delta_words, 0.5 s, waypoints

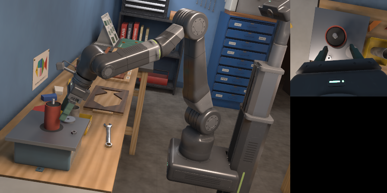R -216 480 1036, -39 91 -9, -23 0 97, 72. Base. Camera 648, 5 34 94, 99 -16 0

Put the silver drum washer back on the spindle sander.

R right 10 down 2 away 56 cw 5 tipleft 1 B500500500
